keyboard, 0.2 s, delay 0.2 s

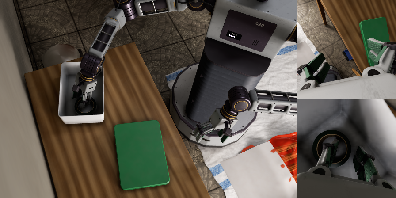R -245 1327 733, -28 93 -23, -64 0 77, 54. L 311 1209 500, -32 90 -30, -92 -37 -14, 112. Camera 1362, 5 87 49, 100 -5 0

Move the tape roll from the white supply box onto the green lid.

R> w1 x44
